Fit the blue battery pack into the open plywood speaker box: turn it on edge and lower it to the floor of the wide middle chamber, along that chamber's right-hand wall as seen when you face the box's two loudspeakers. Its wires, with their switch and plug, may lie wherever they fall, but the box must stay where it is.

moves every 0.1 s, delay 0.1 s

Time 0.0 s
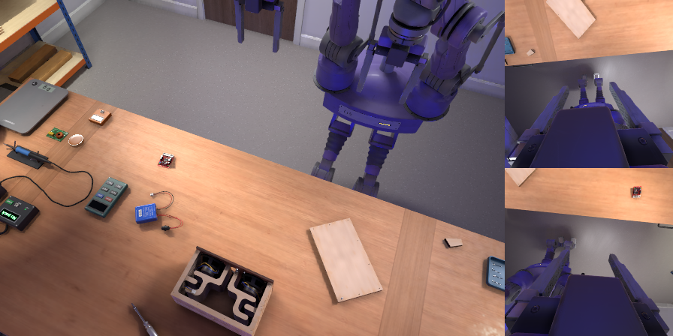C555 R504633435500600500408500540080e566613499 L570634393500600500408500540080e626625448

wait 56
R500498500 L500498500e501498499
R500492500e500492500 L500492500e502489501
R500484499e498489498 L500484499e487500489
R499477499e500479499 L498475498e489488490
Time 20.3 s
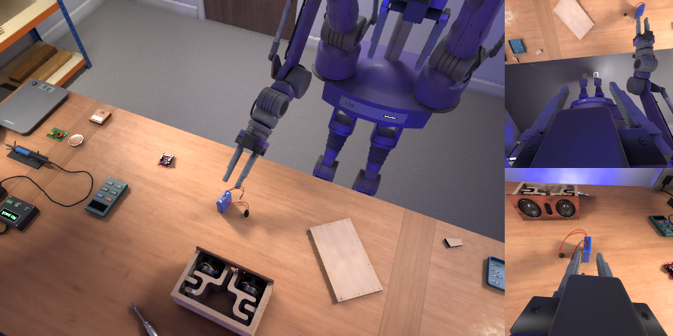C555 R485704379454556431417500556029e551597474 L570611393500600500408500540080e637590455

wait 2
R497501495
R494502490
R491503485
R489504482
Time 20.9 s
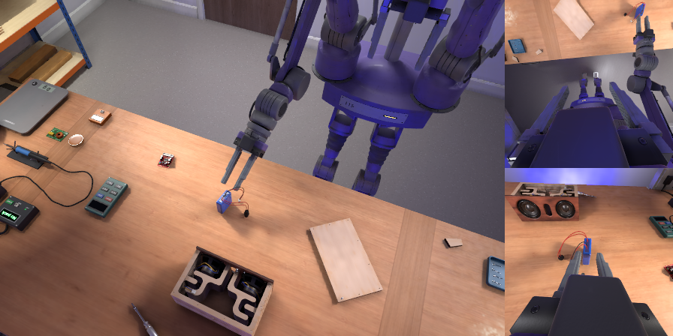C555 R484704377454556431417500556029e550598472 L570611393500600500408500540080e637590455

R489504481
R490503483500500500497
R493502487
R496501492499500500497
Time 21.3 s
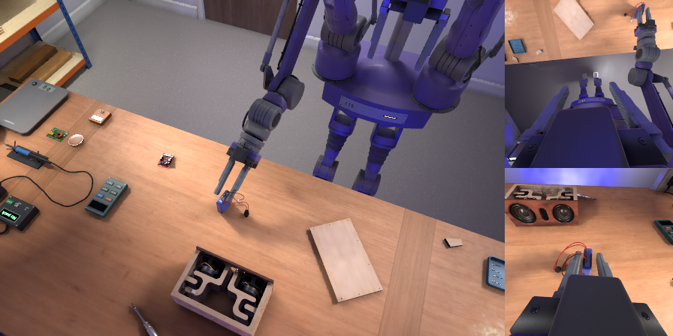C555 R480705369454556431417500556029e547602468 L570611393500600500408500540080e637590455

R498500496
R499500499
hold
R500500500500500500474
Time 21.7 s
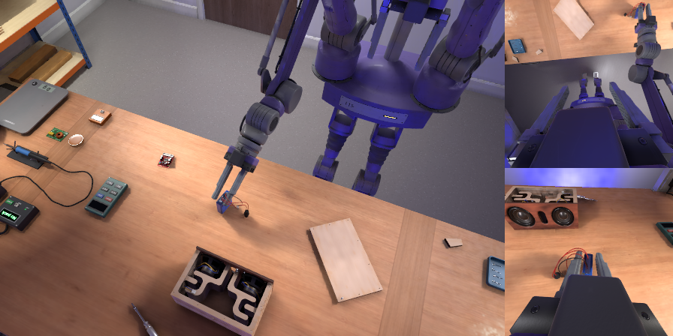C555 R478706367454556431417500556026e547603466 L570611393500600500408500540080e637590455

hold
hold
hold
hold
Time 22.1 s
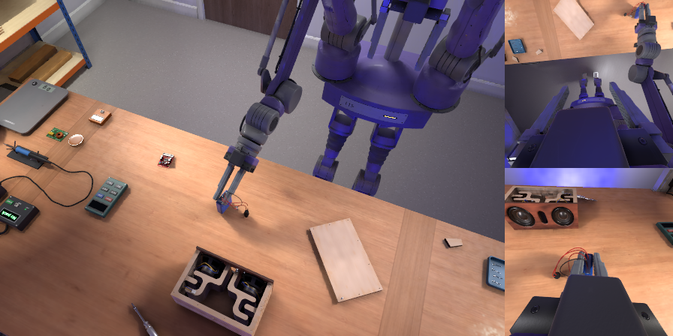C555 R478706367454556431417500556017e546603466 L570611393500600500408500540080e637590455

hold
R500492496
R499483490
R499473481500499500500
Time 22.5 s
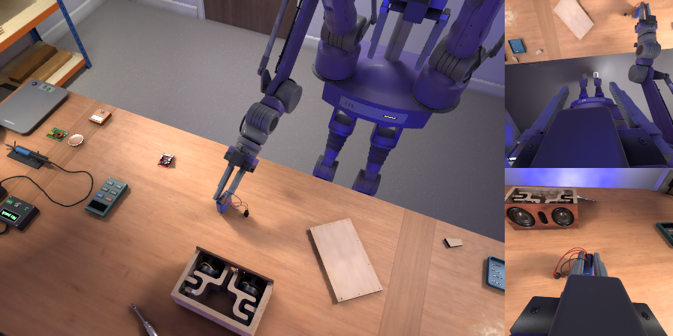C555 R478705366454556431417500556017e547603467 L570612393500600500408500540080e637590455

R499467473500498500500
R498463467500497500500
R498462463500497500500
R498462461499497501500
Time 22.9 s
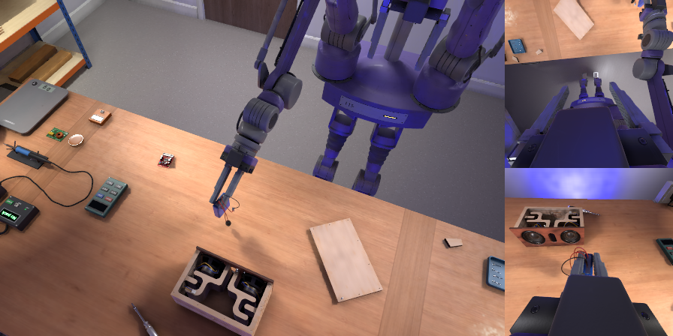C555 R478691355456557430415500553017e550600469 L570611393500600500408500540080e637590455

R498463461499497501500
R499465461499497500500
R499467461499497500500
R498475459499497501500
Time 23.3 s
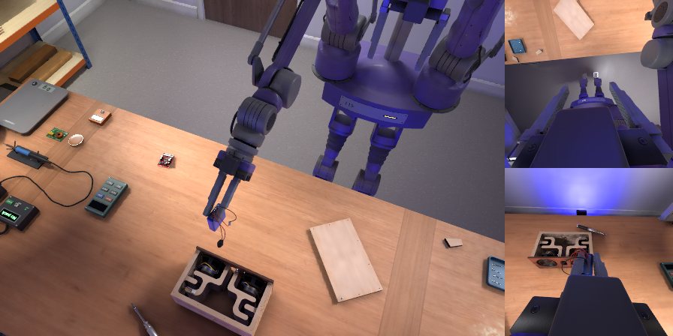C555 R477675338459556428413500550017e550602466 L570611393500600500408500540080e637590455

R498485458500497501500
R498493456500497500500
R497498456499497500500
R498503459499498500500
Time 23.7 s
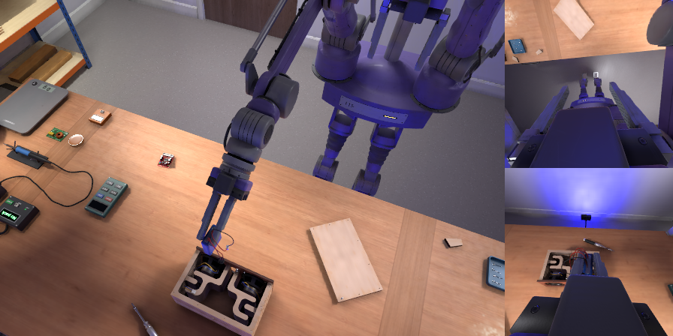C555 R477668320462557427411500546017e547611456 L570611393500600500408500540080e637590455

R499507464499498500500
R499514474499497500500
R500521483
R500525490500498500500
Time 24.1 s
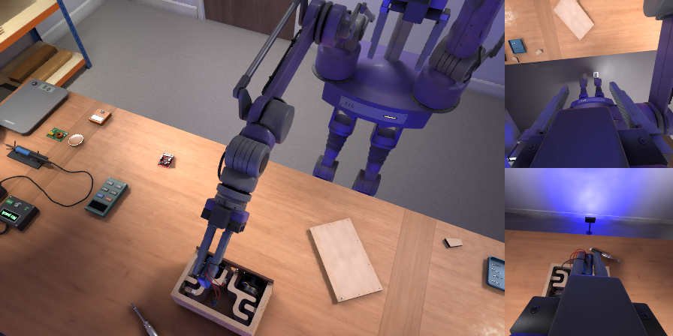C555 R476671304465556425409501542017e543626445 L570612393500600500408500540080e637590455

R501527494
R501525497
R502519498
R501510499
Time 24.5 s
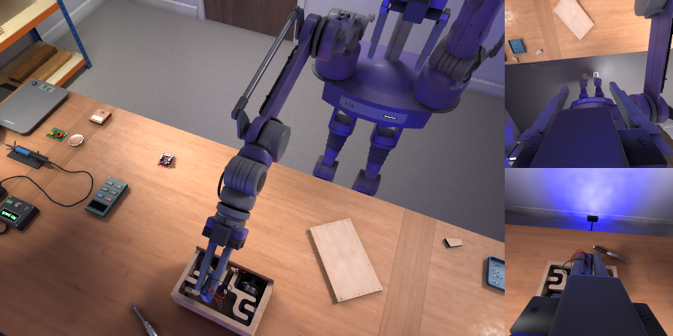C555 R476682301466556424409501541017e542632441 L570611393500600500408500540080e637590455

hold
R500500501
hold
hold
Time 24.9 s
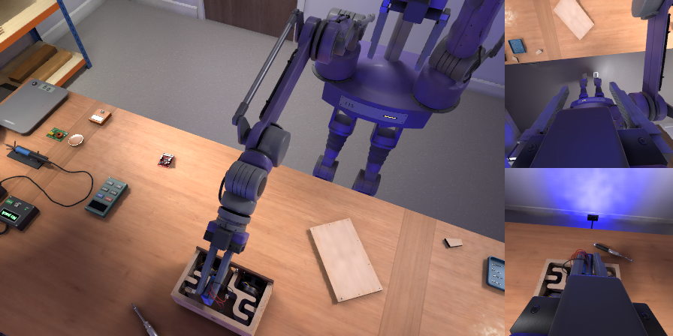C555 R477685301467556424409501541017e542633441 L570611393500600500408500540080e637590455

hold
hold
hold
hold
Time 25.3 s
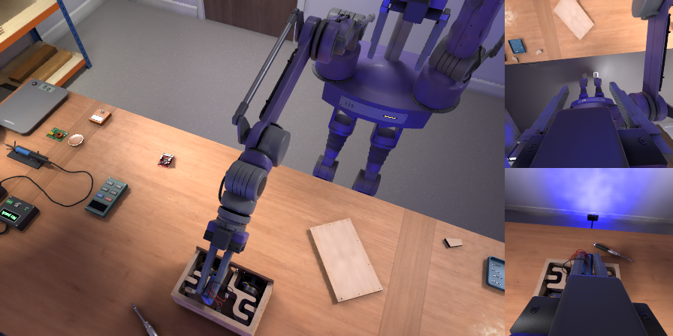C555 R477685301467556424409501541017e542633441 L570611393500600500408500540080e637590455

hold
hold
hold
hold
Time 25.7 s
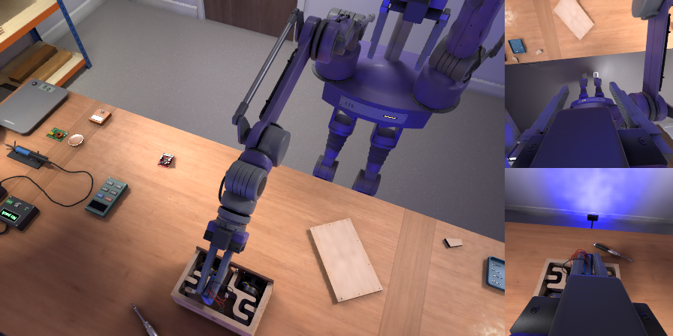C555 R477685301467556424409501541017e542633441 L570611393500600500408500540080e637590455

hold
hold
hold
hold
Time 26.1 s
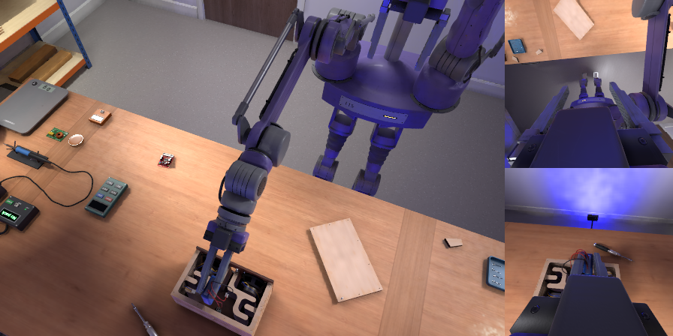C555 R477685301467556424409501541017e542633441 L570611393500600500408500540080e637590455

hold
hold
hold
R500500500
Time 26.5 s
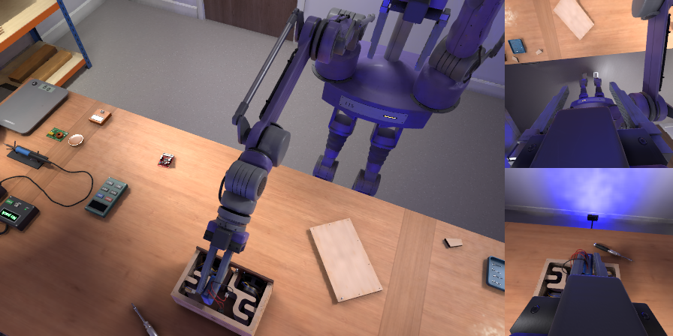C555 R477685301467556424409501541017e542633441 L570611393500600500408500540080e637590455

R500503500500499501500
R500507500
R500509500500500501500
R500511500500500501500
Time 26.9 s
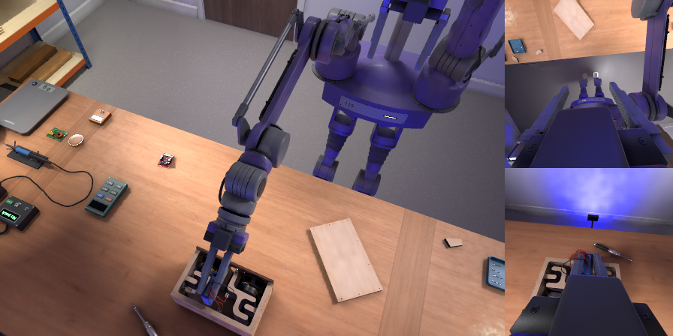C555 R477686301467556424408500540017e542633441 L570611393500600500408500540080e637590455

R500514500501500503500
R499517501502500505500
R499520501503500506500
R498522501504500507500
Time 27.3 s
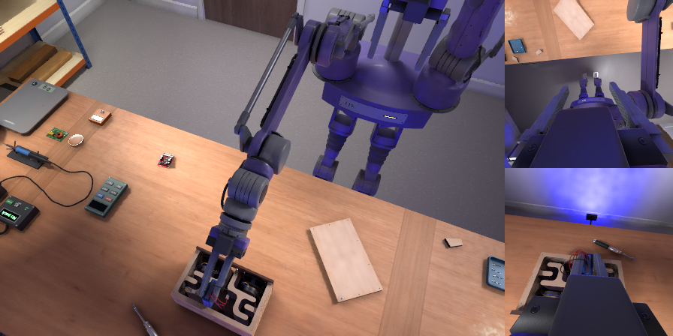C555 R476693301464555425408495540017e542635440 L570611393500600500408500540080e637590455

R498520501503500507500
R499517501502500506500
R499512500
R499507500501500501500
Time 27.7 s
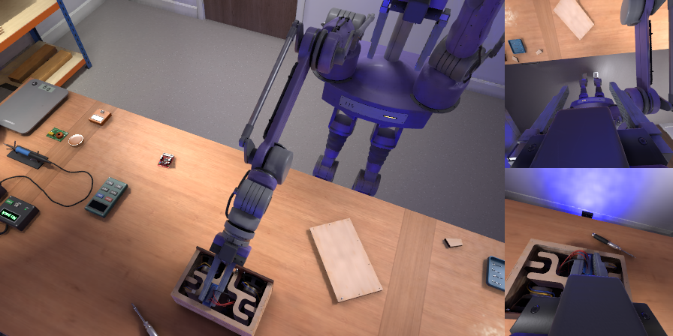C555 R476701301459554427409484539017e542638438 L570611393500600500408500540080e637590455

R500503501
R500501501
R500500500
hold
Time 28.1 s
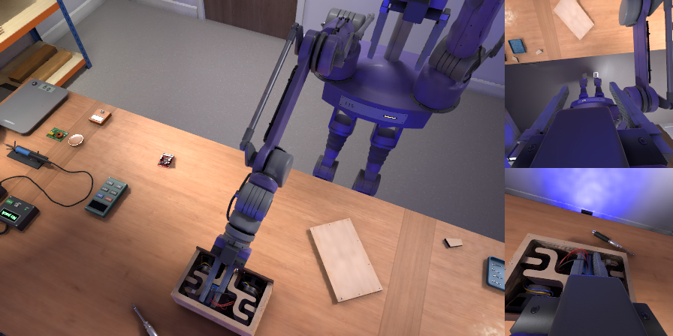C555 R476703301458555427410483539017e542639437 L570611393500600500408500540080e637590455

hold
hold
hold
hold
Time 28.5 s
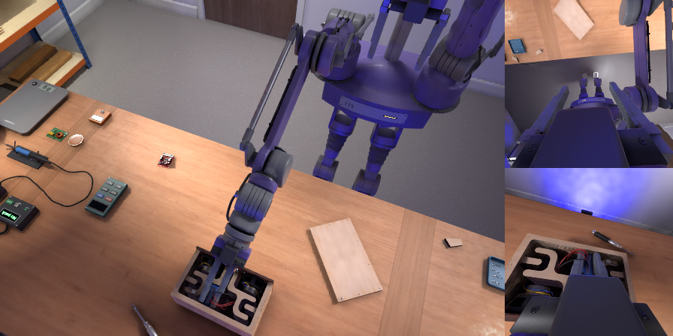C555 R475703301458555427410483539017e542640437 L570611393500600500408500540080e637590455

hold
hold
hold
hold
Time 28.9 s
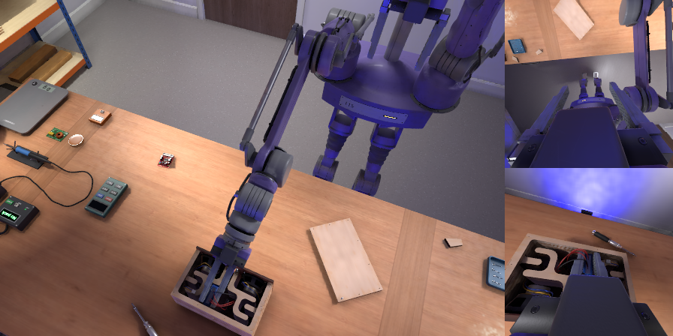C555 R475703301458555427410483539017e542640437 L570611393500600500408500540080e637590455

R500500500500500500514
R500500500500500500505
hold
hold
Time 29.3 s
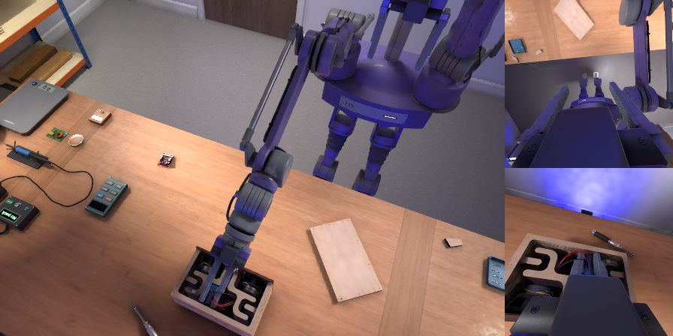C555 R475703301458555427410483539020e542640437 L570611393500600500408500540080e637590455

hold
R500500500
hold
R502498502
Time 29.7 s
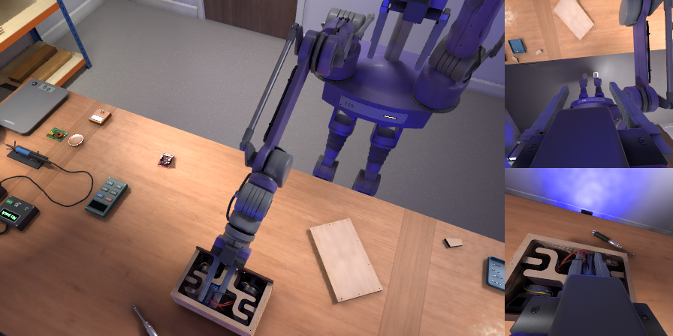C555 R475703301458555427410483539022e542640437 L570611393500600500408500540080e637590455

R503496505
R505494508
R506492511
R507490514
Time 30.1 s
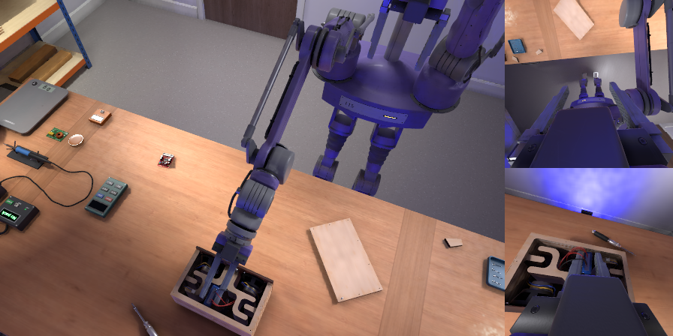C555 R477702303458555427410483539022e543636438 L570612393500600500408500540080e637590455

R508488517
R508484521
R508480524500500500515
R508476528
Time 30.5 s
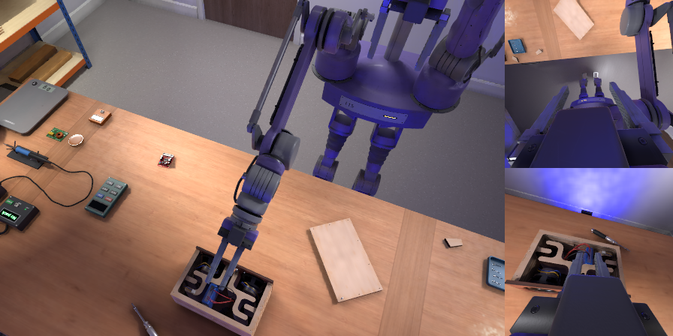C555 R480696311458555427410483539022e545625444 L570612393500600500408500540080e637590455

R508474529500500500538
R506476525
R504481519
R502490510
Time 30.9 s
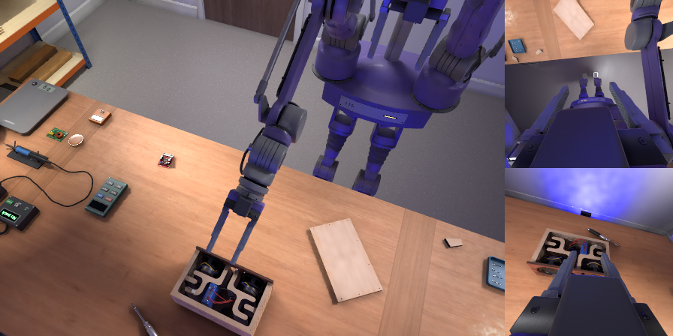C555 R483686323458554427410483539055e549612454 L570611393500600500408500540080e637590455

hold
hold
hold
hold
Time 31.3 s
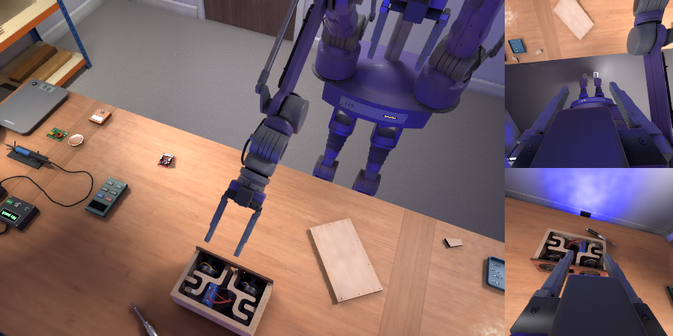C555 R484683325458554427410483539060e550609456 L570612393500600500408500540080e637590455

R501507493502501497460
R502515486503503494460
R503521481504503491460
R504523479504503490460
